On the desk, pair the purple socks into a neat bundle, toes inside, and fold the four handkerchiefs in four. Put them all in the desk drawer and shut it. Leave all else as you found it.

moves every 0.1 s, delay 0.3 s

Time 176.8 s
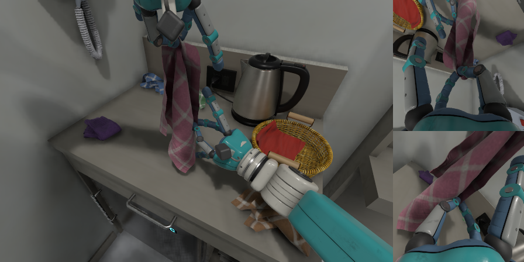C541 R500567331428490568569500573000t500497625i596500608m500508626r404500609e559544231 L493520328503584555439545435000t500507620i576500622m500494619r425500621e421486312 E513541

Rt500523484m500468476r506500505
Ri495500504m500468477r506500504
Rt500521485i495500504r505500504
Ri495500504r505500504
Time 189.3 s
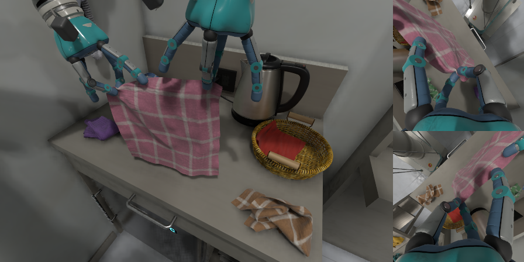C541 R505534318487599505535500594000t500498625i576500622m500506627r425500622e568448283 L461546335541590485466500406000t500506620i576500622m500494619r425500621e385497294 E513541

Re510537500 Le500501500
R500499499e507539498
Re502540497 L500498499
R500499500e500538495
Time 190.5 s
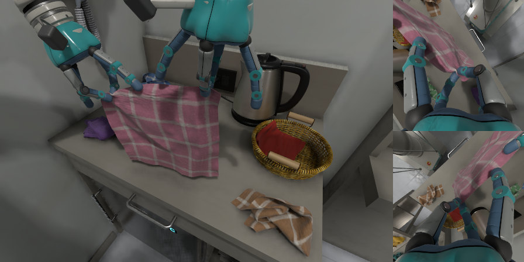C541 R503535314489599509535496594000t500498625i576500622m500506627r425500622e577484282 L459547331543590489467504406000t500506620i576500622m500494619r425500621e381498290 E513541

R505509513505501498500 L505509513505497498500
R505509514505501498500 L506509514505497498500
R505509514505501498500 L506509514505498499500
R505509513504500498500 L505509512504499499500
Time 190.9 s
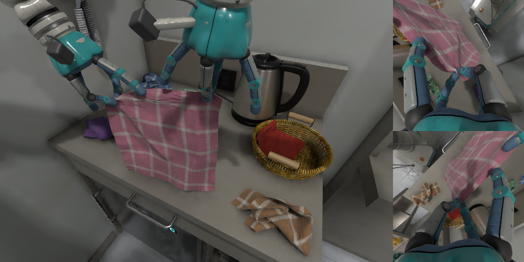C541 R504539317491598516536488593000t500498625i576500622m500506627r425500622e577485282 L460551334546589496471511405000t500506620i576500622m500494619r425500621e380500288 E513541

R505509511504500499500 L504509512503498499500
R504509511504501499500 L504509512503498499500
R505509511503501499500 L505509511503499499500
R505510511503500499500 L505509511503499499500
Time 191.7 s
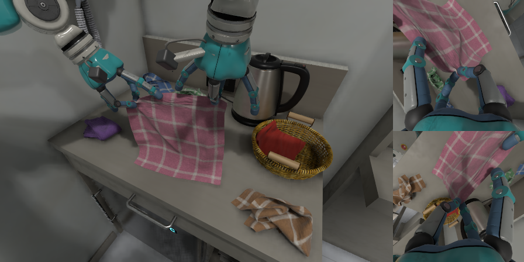C541 R509549328496596527536476590000t500498625i576500622m500506627r425500622e576488281 L465560346549587508476522405000t500506620i576500622m500494619r425500621e387506290 E513541

R504510511503500499500 L504509511503499499500
R504510511503501499500 L504509511503498499500
R504510511503500499500e495501500 L504510511503498499500
R504509510503500499500 L504510511503499499500
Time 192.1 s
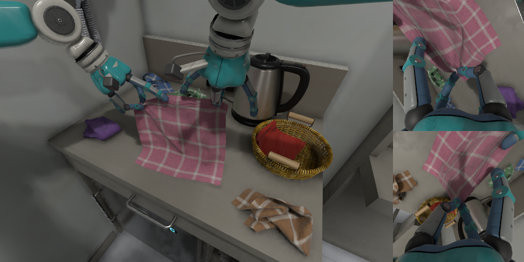C541 R511554334498595532536471588000t500498625i576500622m500506627r425500622e575491281 L466565351550586513479526406000t500506620i576500622m500494619r425500621e391509291 E513541

R504509511503501499500 L504509511503499499500
R504511510503501499500 L504510511503499499500
R504510510503500499500 L504510511503498500500
R504510510503500499500 L504510510503498500500
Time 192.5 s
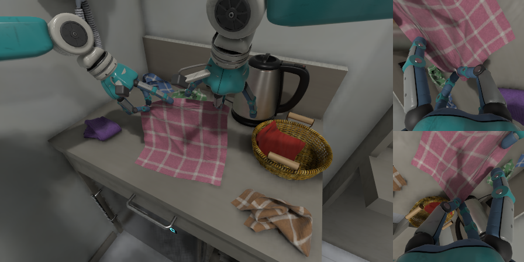C541 R513559339499593536537466587000t500498625i576500622m500506627r425500622e573492281 L468570357551584517481530407000t500506620i576500622m500494619r425500621e395512292 E513541

R504509510503500499500 L503509510502499499500
R503509509502501499500 L503509509502499499500
R502507507502501499500 L503507508502499499500
R502505505502500499500 L502505506502499500500
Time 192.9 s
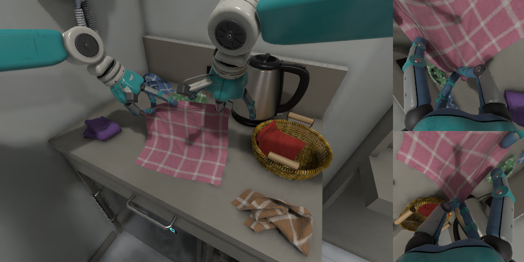C541 R515564344501592540536462585000t500498625i576500622m500506627r425500622e570495280 L470575362551583522484534407000t500506620i576500622m500494619r425500621e400514293 E513541

R502503504 L501502503
hold
hold
hold
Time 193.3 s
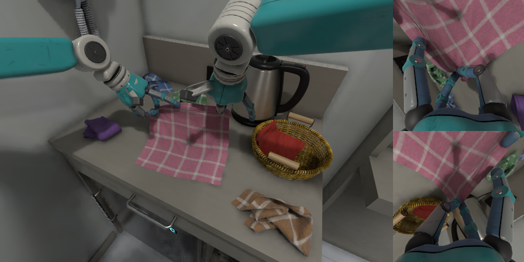C541 R516567348502590543536460584000t500498625i576500622m500506627r425500622e567497279 L472579365552582524485537408000t500506620i576500622m500494619r425500621e404516294 E513541

hold
R500498499
R500498498 L500499499
R501499496 L501499498501501499500
R502501494501499500500 L502500496501502499500
R503503491501498500500 L503501494501503500500
R503503490501497500500 L503502493502503500500
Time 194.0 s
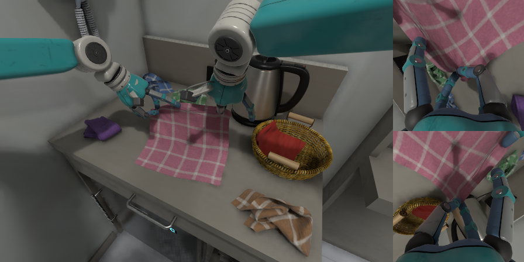C541 R516568348502590543536460584000t500498625i576500622m500506627r425500622e567497279 L472579365551582524485537408000t500506620i576500622m500494619r425500621e405516294 E513541

R502504488501497499500 L503503492502503500500
R501505488501497499500 L501504492502504500500
R500505488501498499500 L500504492503504500500
R498506488502498499500 L500504492504505501500
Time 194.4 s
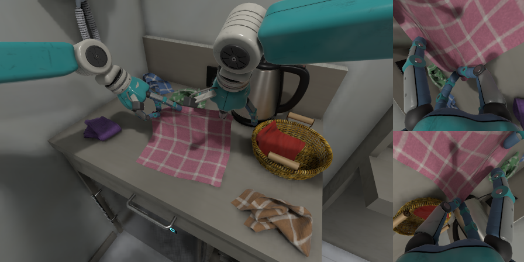C541 R517569345501590544534459585000t500498625i576500622m500506627r425500622e571498278 L473580363553581524482539409000t500506620i576500622m500494619r425500621e404517293 E513541

R497506489502498498500 L499504492504505502500e495500498
R497506489502499498500 L499504492504505502500
R496506488502499499500e499502500 L498504493505506502500
R495507488502498499500 L497504492505506502500
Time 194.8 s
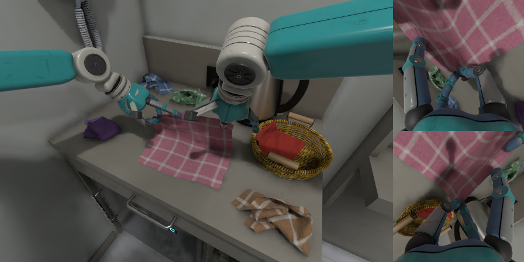C541 R517572339501589545530456585000t500498625i576500622m500506627r425500622e574500277 L473582360554581524476542413000t500506620i576500622m500494619r425500621e403519291 E513541

R496507489502498498500 L497504492505506502500
R496507489502499498500 L498504492505506502500
R496507489502499498500 L498504492505505502500
R496508489502498498500 L497504491505505502500
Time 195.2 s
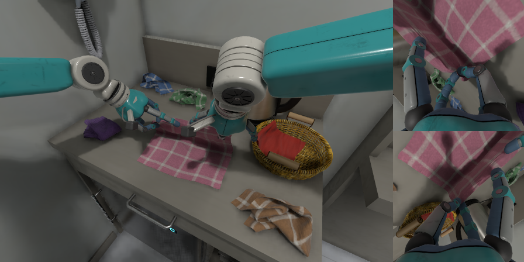C541 R515575335502588548527454584000t500498625i576500622m500506627r425500622e574501277 L473585357553581525468547418000t500506620i576500622m500494619r425500621e401519289 E513541

R496507489 L498504492505504503500
R496507489501499498500 L498504492505503503500
R497508490501499498500 L498504492504502503500
R497508490501499498500 L498503491504502503500
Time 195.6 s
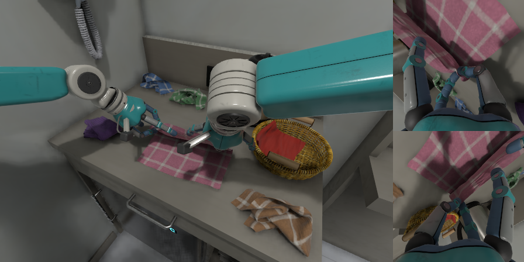C541 R514579330503586551524450583000t500498625i576500622m500506627r425500622e573504275 L471587354553580527459552425000t500506620i576500622m500494619r425500621e398520287 E513541

R497508490501500498500 L498503492504502504500
R497508490501500498500 L497504492504502504500
R497509490501499498500 L497504491504502503500
R497509490502499498500 L498504491504502503500
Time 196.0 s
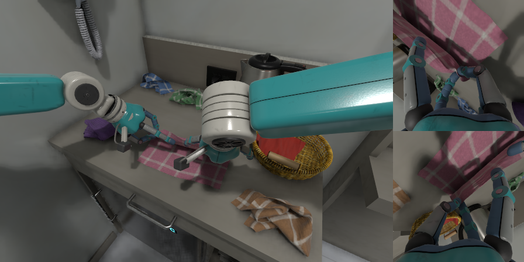C541 R512583326505585552521448583000t500498625i576500622m500506627r425500622e571507274 L470590351550581531454555431000t500506620i576500622m500494619r425500621e396521285 E513541

R496508490502499498500 L498504492504502504500
R496508491501499498500 L499504492503502503500
R497509491501500498500 L499504492503501503500
R498509491501500498500e493504497 L498504492504500503500
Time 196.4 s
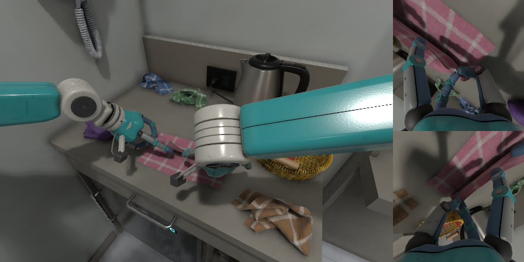C541 R511588322507584554519446582000t500498625i576500622m500506627r425500622e569510272 L469592347546582534448556435000t500506620i576500622m500494619r425500621e395522282 E513541

R497508491501500498500 L498503493504500502500
R498507493 L498502494503501502500
R498506494501500499500 L499502495502500502500
R499504496 L499501496502500501500
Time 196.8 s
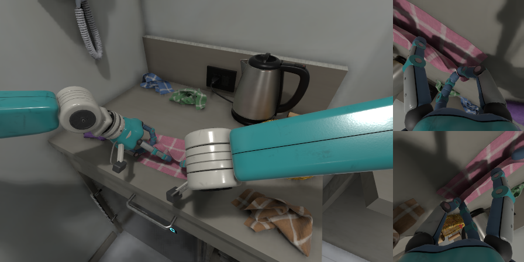C541 R509592318509583555516444581000t500498625i576500622m500506627r425500622e566513270 L468595344543582538444557439000t500506620i576500622m500494619r425500621e394524279 E513541

hold
R500499499
hold
hold
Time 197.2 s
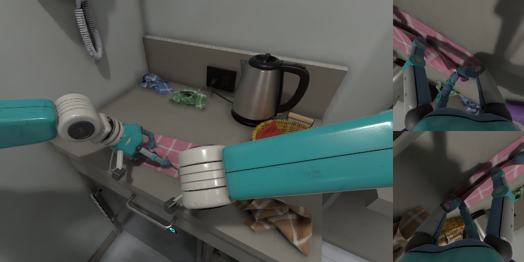C541 R509595316511582556516443581000t500498625i576500622m500506627r425500622e564515269 L468596342541582541443558442000t500506620i576500622m500494619r425500621e394526277 E513541

L500499499
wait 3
Rt500519487i501500499m500471479r498500499 Lt500491495i501500499m500514491r499500500
Rt500507493i509500495m500484488r492500496 Lt500497498i509500495m500506496r493500497
Rt500493498i515500492m500503496r484500491 Lt500506502i514500492m500495502r485500492
Rt500489498i514500492m500510497r485500491 Lt500509503i515500491m500490503r481500488
Rt500486500i511500492m500511497r489500492 Lt500510503i513500491m500489504r487500491
Ri508500494m500509499r492500494 Lt500505502i509500493m500493503r492500494
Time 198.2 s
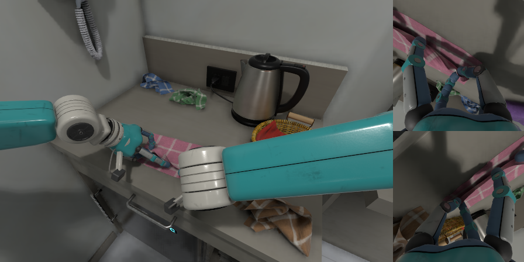C541 R509595316511582556516443581000t500498624i577500621m500506626r423500621e564515269 L468596342541581541443558442000t500507620i577500621m500494620r423500621e393526277 E513541

Rt500495501i507500494m500504500
Rt500499501i505500495
Rt500501500i502500498r498500499 Lt500502501r499500499
hold
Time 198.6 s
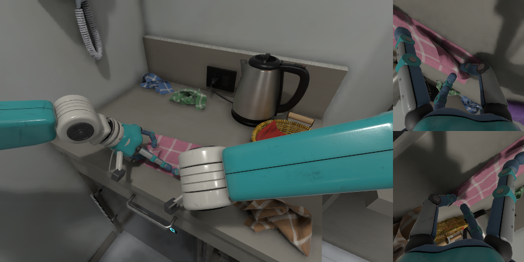C541 R509595316511582556516443581017t500485623i591500613m500515622r408500611e564515269 L468596342541581541443558442016t500515622i594500611m500485623r406500610e393526277 E513541

Lt500503501
hold
Rr499500499
Lt500503502
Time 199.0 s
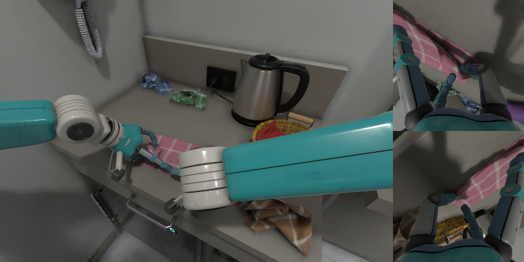C541 R509595316511582556516443581019t500484623i596500609m500516623r404500608e564515269 L468596342541581541443558442017t500514623i596500609m500484624r405500610e393526277 E513541

Lt500504502
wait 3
Lt500505502
R499498497 L499499498
R498497493 L497498496
R497496490 L495497493
R497494488 L494495491
R499491489 L494493491
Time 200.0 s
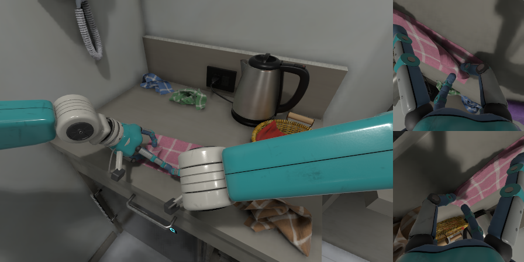C541 R509595316511582556516443581019t500484623i596500608m500516623r405500610e564515269 L468596342541581541443558442017t500515623i596500609m500484624r405500610e393526277 E513541

R502487492 L494491492t500500499
R504482495e509491507 L495489495t500497499e491494500
R506479496e511489508 L496488497500500500500t500497499
R506479495e512490506 L496487499
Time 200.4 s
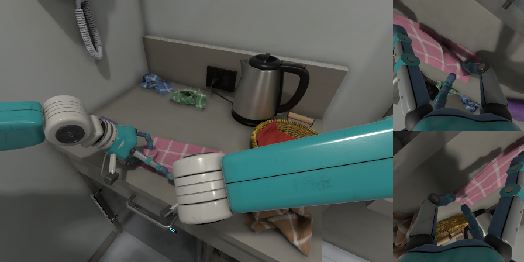C541 R508593311511582556515443581019t500484623i596500608m500516623r405500610e566515269 L465594339541582541443558442021t500519625i596500609m500484624r405500610e390526274 E513541

R507480495e512491505 L496485499
R508483495499500500500e512491504 L496483499
R509485495497499501500 L497483500
R510486496496499501500 L496485501
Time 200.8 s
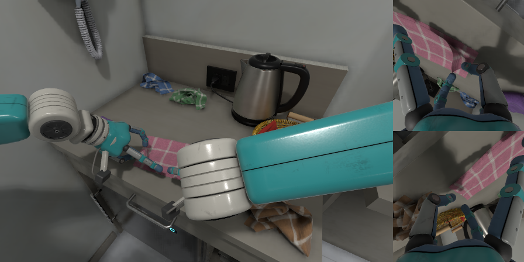C541 R510585309510582556515443581019t500484623i596500608m500516623r405500610e571511272 L463590337541582541443558442019t500516623i596500609m500484624r405500610e386523274 E513541

R511487495495499501500 L497487500499500501500
R512487495494499502500 L498487501497498502500
R513488495494499502500 L499488502495496504500
R514488496495499501500 L499490502494495505500
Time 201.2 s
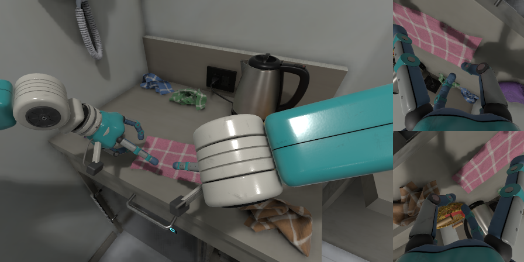C541 R514579307509584553515446583019t500484623i596500608m500516623r405500610e577507273 L461583337541582541443558442019t500516623i596500609m500484624r405500610e383520274 E513541

R515489496495499501500 L500490502493494505500
R516489495495499501500 L500490503492494505500
R517489495495499502500e520488499 L501490504493494506500
R518491495495500502500e519487499 L501491505493494506500
